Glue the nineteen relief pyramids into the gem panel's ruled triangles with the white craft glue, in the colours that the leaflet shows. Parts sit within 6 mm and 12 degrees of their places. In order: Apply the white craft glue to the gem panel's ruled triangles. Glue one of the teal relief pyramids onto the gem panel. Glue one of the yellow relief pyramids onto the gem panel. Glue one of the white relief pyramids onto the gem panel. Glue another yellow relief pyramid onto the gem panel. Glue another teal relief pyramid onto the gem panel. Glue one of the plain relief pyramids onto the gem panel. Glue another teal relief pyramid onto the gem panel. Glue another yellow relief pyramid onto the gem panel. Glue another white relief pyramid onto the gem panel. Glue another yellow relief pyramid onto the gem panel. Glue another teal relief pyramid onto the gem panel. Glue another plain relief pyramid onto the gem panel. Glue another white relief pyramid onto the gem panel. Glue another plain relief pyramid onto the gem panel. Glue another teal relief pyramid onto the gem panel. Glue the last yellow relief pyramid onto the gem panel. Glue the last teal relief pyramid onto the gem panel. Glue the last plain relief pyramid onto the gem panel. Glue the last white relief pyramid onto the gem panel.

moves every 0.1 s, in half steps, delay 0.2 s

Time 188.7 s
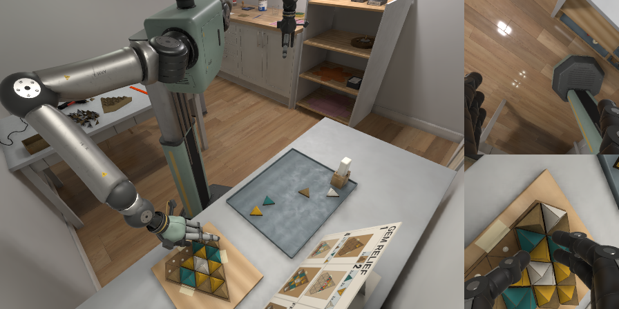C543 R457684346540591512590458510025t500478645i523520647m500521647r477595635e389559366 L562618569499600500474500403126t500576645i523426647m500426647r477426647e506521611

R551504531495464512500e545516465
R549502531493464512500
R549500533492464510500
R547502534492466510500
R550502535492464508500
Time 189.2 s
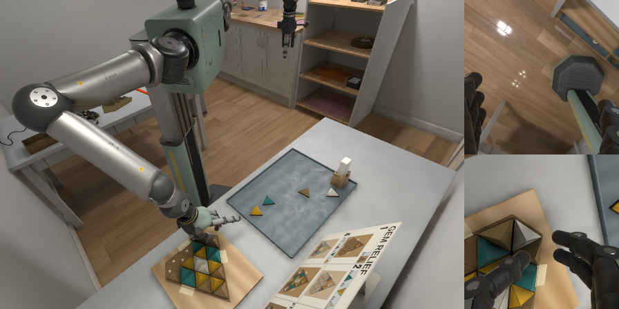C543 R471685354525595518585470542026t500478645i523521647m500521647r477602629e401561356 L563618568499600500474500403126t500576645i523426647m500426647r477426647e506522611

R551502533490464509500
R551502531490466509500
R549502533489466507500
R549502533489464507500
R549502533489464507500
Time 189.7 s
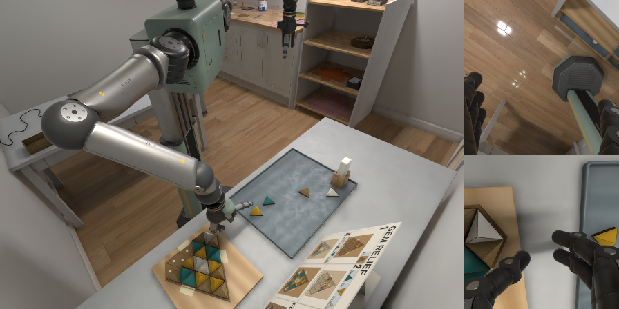C543 R485686363511598516568481570026t500478645i523521647m500521647r477602629e417567347 L563618569499600500474500403126t500576645i523426647m500426647r477426647e506522611

R552502535487464505500
R554504538486466503500
R562506543488466503500
R568506545488466503500
R568508545490472502500e606528505
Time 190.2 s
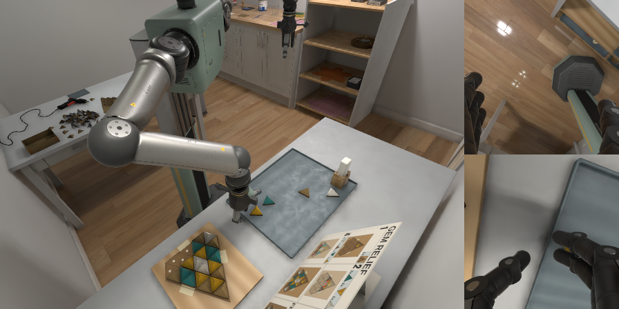C543 R499687372502600507542493591026t500478645i523521647m500521647r477602629e438575343 L563618569499600500474500403126t500576645i523426647m500426647r477426647e506522611

R557508540492480500500e591516509
R532504523494488499500e551510506
hold
R496498501
hold
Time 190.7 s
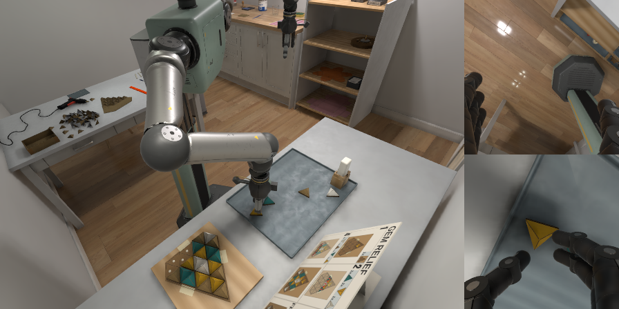C543 R514689381500600499522500597026t500478645i523521647m500521647r477602629e460581344 L563618569499600500474500403126t500576645i523426647m500426647r477426647e506522611

R498502500
R496516501
R494530501502500500500
R494534501
R494528499
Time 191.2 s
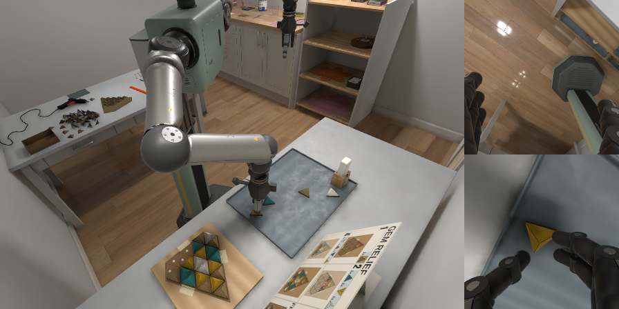C543 R513691381500600500523500597026t500478645i523521647m500521647r477602629e461582344 L563618569499600500474500403126t500576645i523426647m500426647r477426647e506522611

R494516499
R498504500500500500500
hold
Rt500502500i500498500m500498500
Rt500505500i500494500m500494500
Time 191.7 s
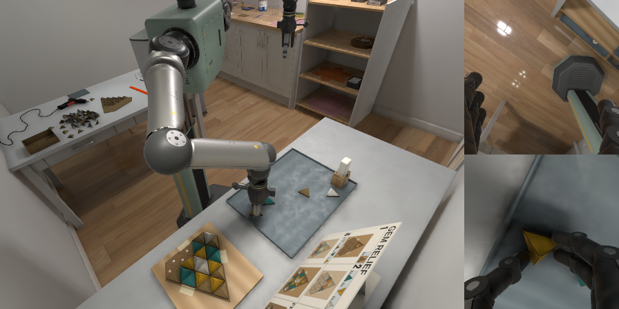C543 R512696381500600500523500597026t500478645i523521647m500521647r477602629e462585344 L562618569499600500474500403126t500576645i523426647m500426647r477426647e506522611

hold
Rt500505500i500495500m500494500
Rt500502499i500498499m500498499
Rt500505498i500496498m500496498r500497503
R498494500r500494505
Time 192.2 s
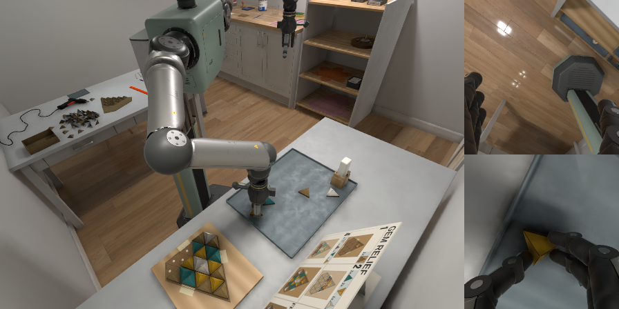C543 R513696381500600500523500597017t500481645i523516647m500517647r477602629e462585344 L563618569499600500474500403126t500576645i523426647m500426647r477426647e506522611

R496468499t500506498i500495498m500495498
R490444494502500500500r500494505
R466444477506504501500r500494505
R434462458512506499500r500494505
R417480446516508498500t500506498r500497502
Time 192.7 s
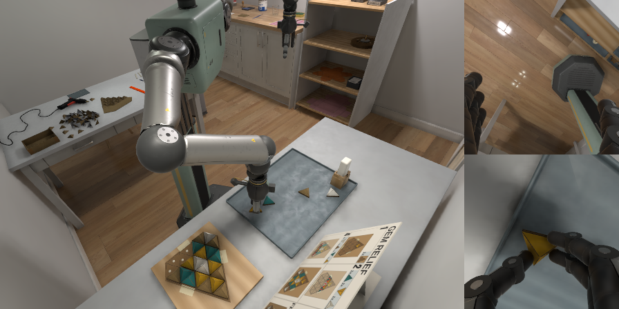C543 R511689380500600502523498597016t500482645i523516647m500516646r477596634e459582343 L563618569499600500474500403126t500576645i523426647m500426647r477426647e506522611

R410490441518508498500t500507497i500494498m500494498
R412494441518510498500
R409496439518510498500t500508497i500493498m500493498r500501500
R412496441519508495500r500501499e413468523
R410494443518508496500e424474526
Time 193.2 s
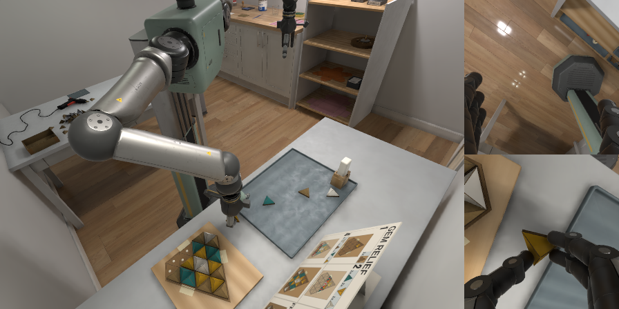C543 R488684366503599517531483594016t500482644i523516647m500516646r477589640e430571344 L562618569499600500474500403126t500576645i523426647m500426647r477426647e506522611

R410494443518510496500r500498501e436478526
R410496441518510496500r500495503
R410496441518508496500
R412498443516508496500
R430510455514508497500r500497502
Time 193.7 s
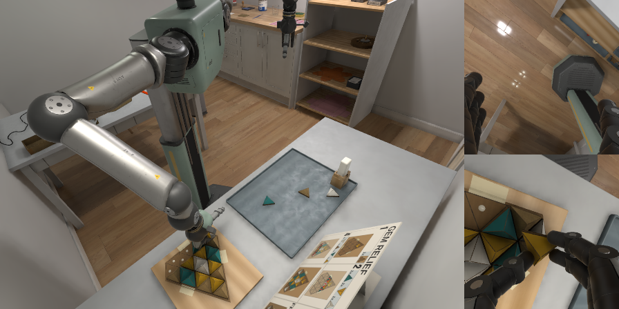C543 R464683350509594533537466587016t500483644i523515647m500516647r477587641e410564351 L562618569499600500474500403126t500576645i523426647m500426647r477426647e506522611

R449520469510506498500
R473516484
Rr500500499
hold
R497498505
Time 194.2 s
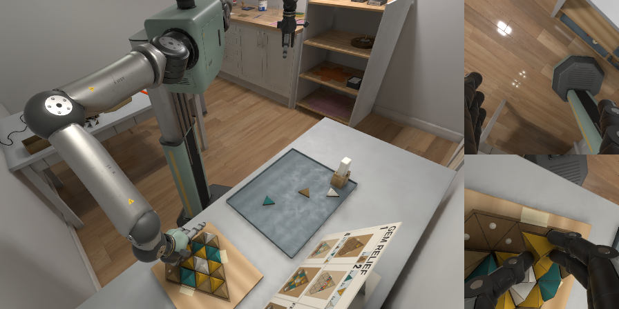C543 R451686341513590541540458581016t500483644i523515647m500516647r477583643e409563351 L563618568499600500474500403126t500576645i523426647m500426647r477426647e506522611

R497502503r500496502
R495516503503504497500
R495530503507508494500
R497530503507506494500
R496520501t500506498i500495498m500494498r500499500
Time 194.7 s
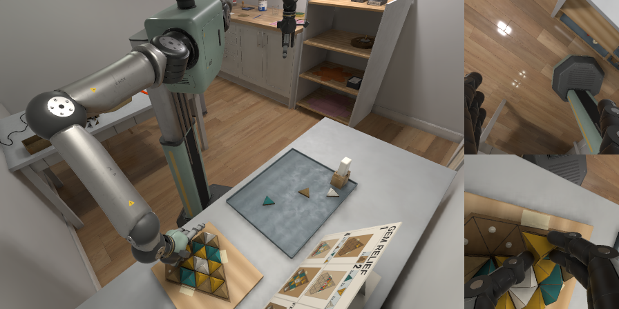C543 R450688342514590542542456580016t500483644i523515647m500516647r477580644e410563351 L562618569499600500474500403126t500576645i523426647m500426647r477426647e506522611

R499510502t500502499i500498499m500498499r500500499
R499504502t500499500i500501500m500501500r500501499
hold
Rt500499500i500501500m500501500
Rt500499500i500501500m500501500r500501500
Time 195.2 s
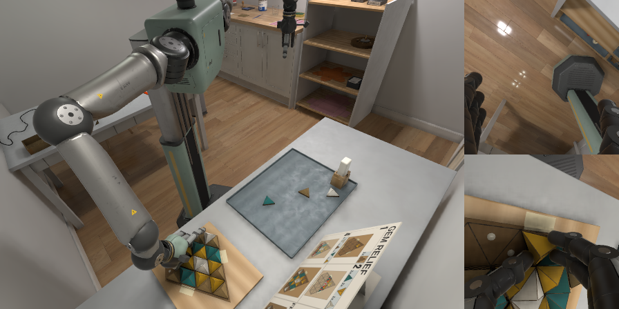C543 R450693342517588544542453578017t500482644i523516647m500517647r477579644e413566349 L562618569499600500474500403126t500576645i523426647m500426647r477426647e506522611

Rt500498500i500502500m500502500
Rt500498500i500502500m500502500
Ri500503500m500502500r500507496
R499492502r500513492
R500466502t500498501i500503500m500502500r500516490
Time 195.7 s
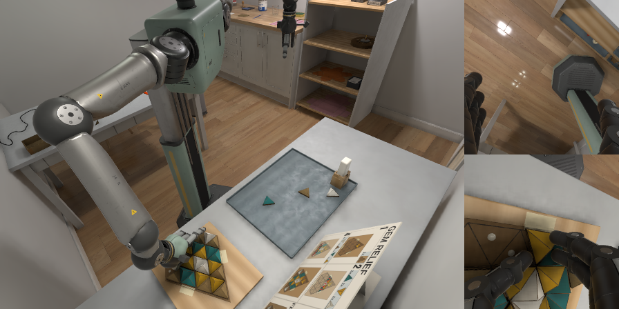C543 R450693342517588544542453578021t500480644i523518647m500519647r477580644e413566349 L562618568499600500474500403126t500576645i523426647m500426647r477426647e506522611

R506442507498498500500r500515490e465482519
R536452528492492502500r500511492
R570474551487488505500t500499500
R587492563483486506500r500503497
R592500564482484504500
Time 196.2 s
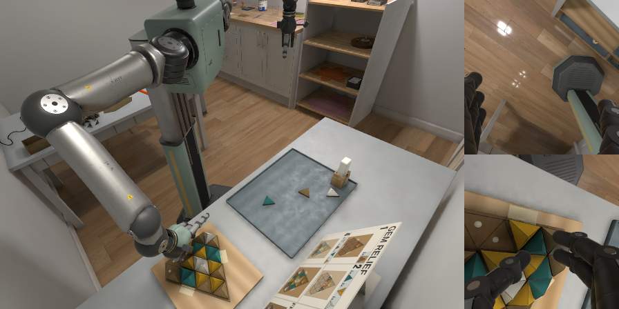C543 R455684345514590541540457581025t500478645i523521647m500521647r477600631e407563352 L562618569499600500474500403126t500576645i523426647m500426647r477426647e506522611

R592504564482484504500r500501499
R590504565482484504500
R590502567482484504500
R588502565482484502500
R590502565482484502500
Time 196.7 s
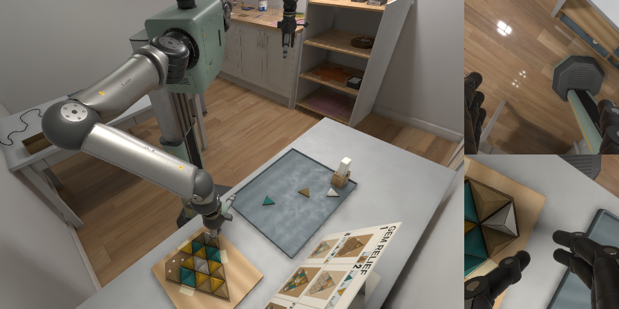C543 R480685362504596526528474592026t500478645i523521647m500521647r477602629e417567347 L563618569499600500474500403126t500576645i523426647m500426647r477426647e506522611

R590502565482484502500
R590504567482484500500e623538491
R588504565482484500500e630532500
R587504563484486500500
R583508562487488499500
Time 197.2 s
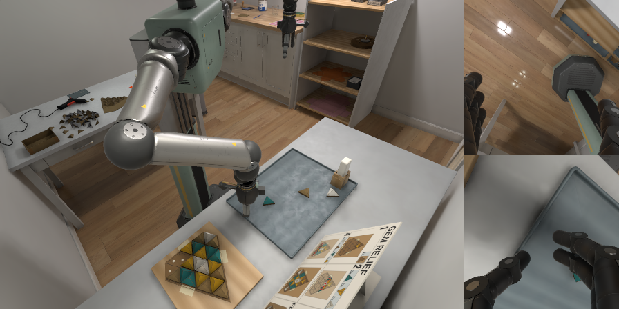C543 R505686379500600510514490599026t500478645i523521647m500521647r477602629e445577342 L563618569499600500474500403126t500576645i523426647m500426647r477426647e506522611

R573508556492492500500
R560508545494494499500
R532504523
hold
hold
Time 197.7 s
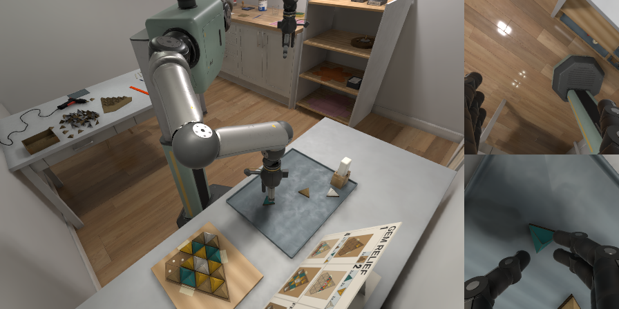C543 R525688393500600500505500600026t500478645i523521647m500521647r477602629e475585348 L563618569499600500474500403126t500576645i523426647m500426647r477426647e506522611

hold
R498500500
hold
R498510500
R496526499498500500500
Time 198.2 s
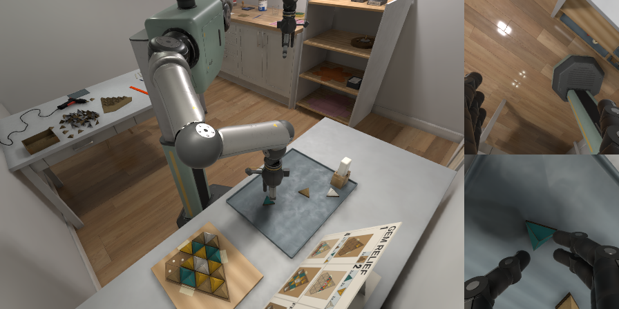C543 R526688393500600500505500600026t500478645i523521647m500521647r477602629e477585348 L562618569499600500474500403126t500576645i523426647m500426647r477426647e506522611

R496536499
R498536499
R498526500
hold
hold
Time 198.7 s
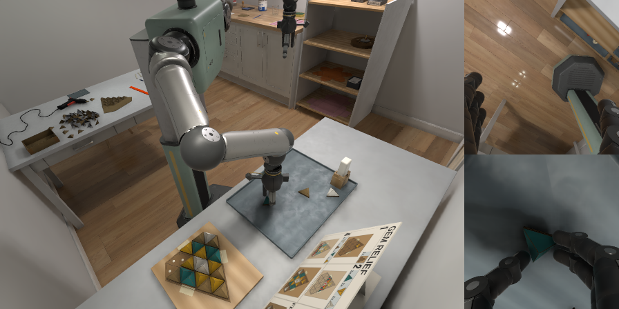C543 R525696393499600499505501600026t500478645i523521647m500521647r477602629e478589350 L563618569499600500474500403126t500576645i523426647m500426647r477426647e506522611

Rt500502500i500497500m500498500
R498498499t500505500i500494500m500494500
hold
Rt500505500i500495500m500494500
Rt500502499i500498499m500498499
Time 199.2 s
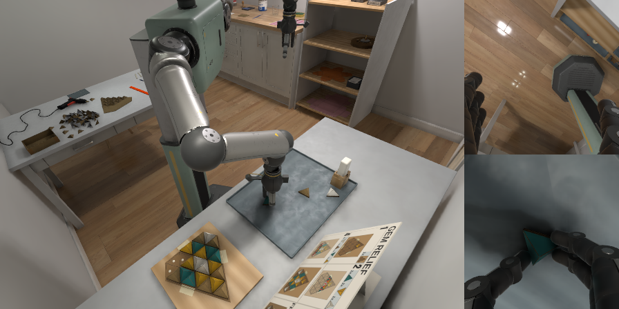C543 R525697393500600499505501600021t500480645i523518647m500518647r477602629e478589350 L563618569499600500474500403126t500576645i523426647m500426647r477426647e506522611

R498500500t500505498i500496498m500496498r500497503
R498496500r500494505
R496468499t500506498i500495499m500495499
R490442494502502500500i500495499r500495504e485468487
R470446478506514499500r500495504e456462478
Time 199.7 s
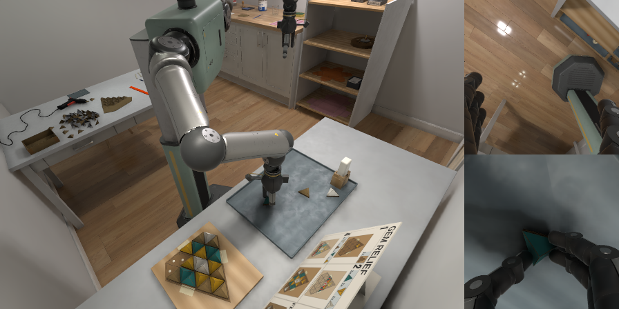C543 R525696393499600499505501600017t500481645i523516647m500516647r477599632e478589350 L563618569499600500474500403126t500576645i523426647m500426647r477426647e506522611

R445464460508528500500r500494504e421470472
R430480449510534500500
R427492445510534500500
R427498445512536499500m500496498r500497502
R430496449512536497500
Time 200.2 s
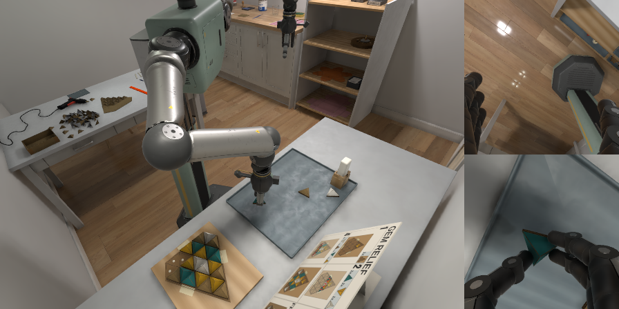C543 R514685384501600506526494596017t500481645i523516647m500516647r477591638e462581344 L562618569499600500474500403126t500576645i523426647m500426647r477426647e506522611

R430496449512536497500
R428496449512536497500
R426496448509536496500
R428496447509534494500
R426496448509536494500r500498501
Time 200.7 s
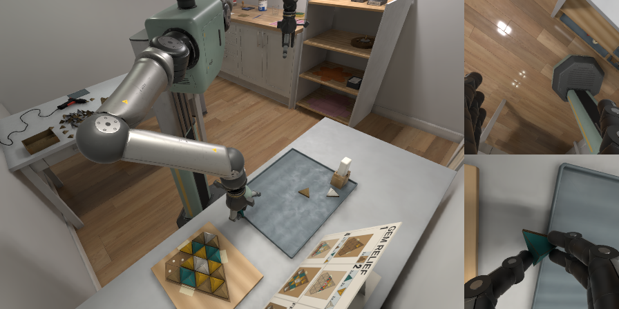C543 R494685371507599515556484581017t500481645i523516647m500516647r477589640e433573343 L563618569499600500474500403126t500576645i523426647m500426647r477426647e506522611

R428496449509536494500r500497501e417468530
R428496449508536492500r500497502
R428496447508536492500r500498501
R426496450508536492500
R429496451506536490500
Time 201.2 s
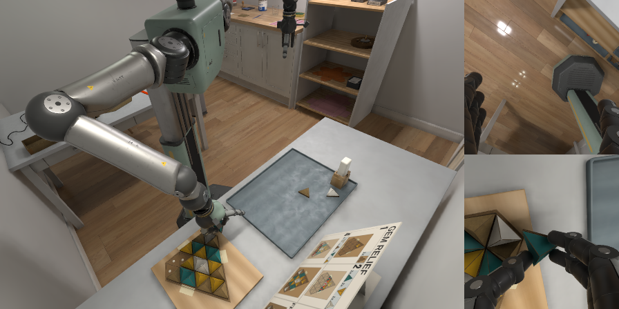C543 R475684356519596519578474556017t500481645i523516647m500516647r477586641e409563351 L562618569499600500474500403126t500576645i523426647m500426647r477426647e506522611

R426496450506536490500e442486541
R426496448506536490500
R428496449503536489500
R429500453504534491500
R442512463502528491500
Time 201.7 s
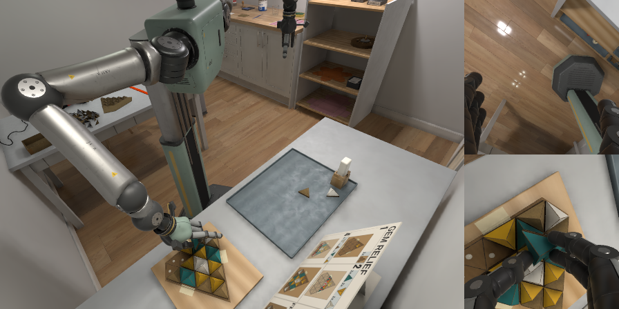C543 R456683342533593515590464525017t500481645i523516647m500516647r477585642e394558361 L562618569499600500474500403126t500576645i523426647m500426647r477426647e506522611

R459522473501520494500
R478516485500510498500
R493504496500504500500
hold
R499498502
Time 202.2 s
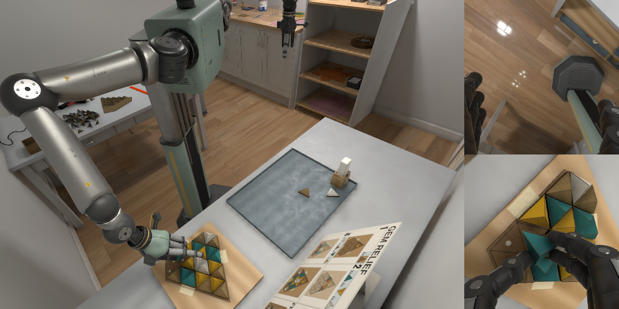C543 R445686335541591510591459507017t500481645i523516647m500516647r477585642e388559366 L562618569499600500474500403126t500576645i523426647m500426647r477426647e506522611

R499502502
R497516503501502498500
R495532503505504495500
R495532503503504497500
R497522503t500504499i500497499m500497499r500499500
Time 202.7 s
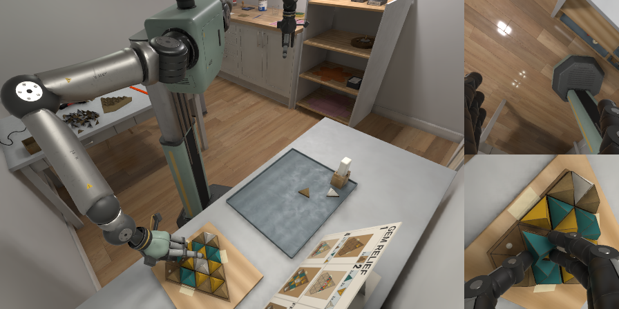C543 R444689335542590510590458505017t500481645i523516647m500516647r477585642e388560366 L562618569499600500474500403126t500576645i523426647m500426647r477426647e506522611

R499510502t500501500i500499500m500499500r500499500
R499504502500500500500t500499500i500501500m500501500r500501500
Rr500501500
Rt500499500i500501500m500501500
Rt500498500i500501500m500501500
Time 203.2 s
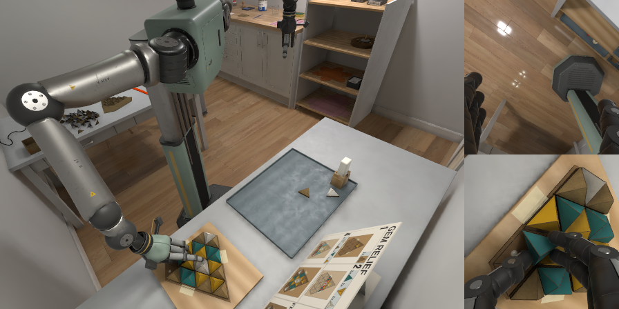C543 R444693335543590511590457504018t500481645i523517647m500517647r477585641e390564364 L562618569499600500474500403126t500576645i523426647m500426647r477426647e506522611

Rt500497500i500502500m500502500
hold
Rt500497500
R499492502t500497500
R499468502t500496500i500502500m500502500
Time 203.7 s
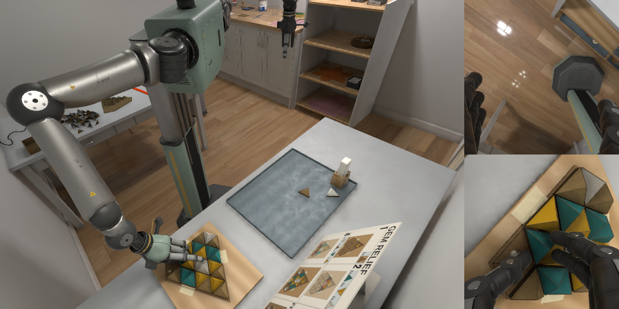C543 R444693335543590511590457504022t500479645i523519647m500519647r477585642e390564364 L562618569499600500474500403126t500576645i523426647m500426647r477426647e506522611

R507444504t500498500i500503500r500506496e480468521
R538450522499494504500t500501500r500512492e496474507
R571474540498486509500t500501500i500501499r500513491e515490486
R590492550498484509500r500511492e534502469
R595498553496484509500r500507494e543508463
